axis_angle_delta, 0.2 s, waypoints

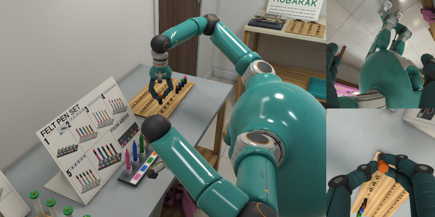R 470 -166 170, -1 -1 -100, 96 29 -1, 6, tips 0 -11 144, 12 12 146, -12 12 146. L 248 320 210, -34 -24 -91, 60 -80 -1, 126, tips 0 75 145, 12 -74 147, -12 -74 147. Base. Camera 152 947 888, 22 -80 -56, -96 -27 0

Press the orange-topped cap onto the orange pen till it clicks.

right position: 0.1 5.6 1.4; rotation: 0.00 0.00 1.00 6.5; gripper: 0.0; thumb: 0.0 1.2 -0.6; index: 0.0 -1.0 -0.4; middle: 0.0 -1.1 -0.5
left position: 0.0 0.0 0.0; rotation: -0.90 -0.25 0.35 0.1
base: 0.0 0.0 0.0
